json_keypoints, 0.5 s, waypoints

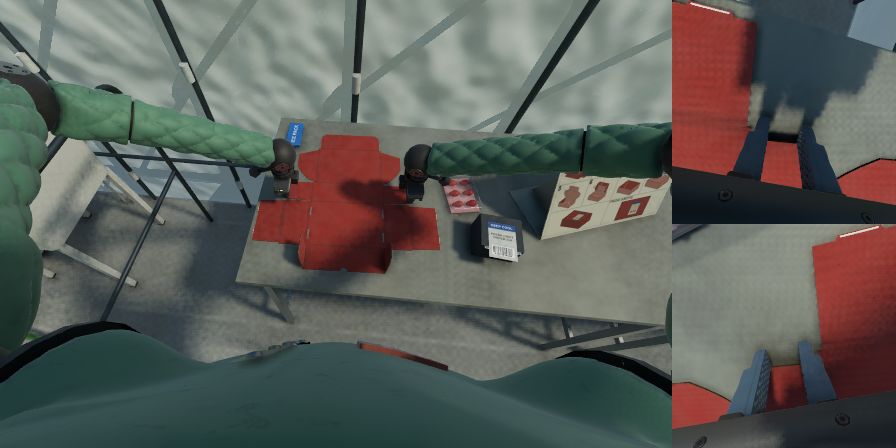R 721 -211 17, 15 -8 -99, -99 -3 -14, 28. L 721 206 17, 15 9 -99, 99 -3 15, 28. Base. Head 3 60. Camera 133 3 832, 50 3 -87, 6 -100 0
{"right": {"points": [703.2, -201.0, 135.5, 744.6, -210.4, 20.8, 696.9, -211.7, 13.8]}, "left": {"points": [703.5, 196.0, 135.1, 744.8, 205.6, 20.3, 697.6, 207.2, 13.4]}, "base": [0.0, 0.0, 0.000], "head": [0.056, 1.042]}

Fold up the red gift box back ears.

{"right": {"points": [702.4, -185.4, 172.8, 743.2, -191.2, 57.5, 695.5, -188.9, 50.6]}, "left": {"points": [703.2, 180.3, 172.5, 743.6, 186.4, 57.2, 696.4, 184.4, 50.4]}, "base": [-0.2, 0.0, 0.000], "head": [0.054, 1.041]}
